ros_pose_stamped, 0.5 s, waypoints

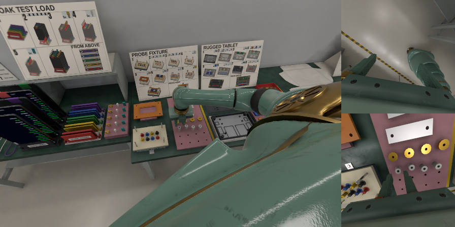R 375 -325 60, 0 0 -100, -48 -88 0, 29. L 322 470 254, 0 0 -100, 0 -100 0, 110. Base. Head -38 53. Camera 97 -46 679, 47 -37 -80, -62 -79 0
right_pose: {position: {x: 0.3750, y: -0.3249, z: 0.0605}, orientation: {x: -0.968, y: 0.249, z: 0.000, w: 0.002}}
right_gripper: {position: 0.0288}
left_pose: {position: {x: 0.3216, y: 0.4703, z: 0.2539}, orientation: {x: -1.000, y: 0.000, z: 0.000, w: 0.000}}
left_gripper: {position: 0.1100}
base: {forward: 0.0000, left: 0.0000, turn_left: 0.000}
head: {pan: -0.664, tilt: 0.933}

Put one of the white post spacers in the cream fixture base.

right_pose: {position: {x: 0.3755, y: -0.3249, z: 0.0210}, orientation: {x: -0.968, y: 0.249, z: -0.001, w: 0.001}}
left_pose: {position: {x: 0.3218, y: 0.4708, z: 0.2536}, orientation: {x: -1.000, y: 0.000, z: 0.000, w: 0.000}}
head: {pan: -0.662, tilt: 0.933}
